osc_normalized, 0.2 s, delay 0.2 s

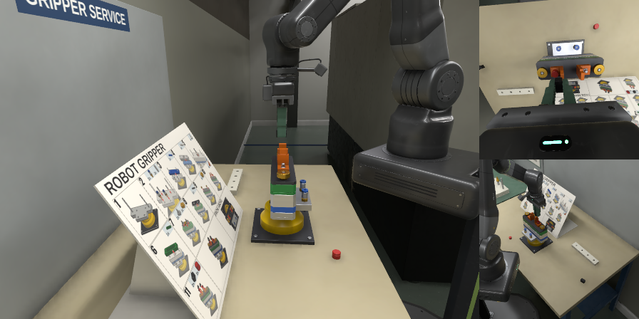R 229 344 1029, 1 0 -100, -75 66 -1, 13. Base. Camera -294 848 1201, 77 -55 -32, -59 -81 -3

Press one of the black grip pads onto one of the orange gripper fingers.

[-0.002, -0.003, 0.002, 0.009, -0.001, -0.003, 1.00, 0.000, 0.000, 0.000]
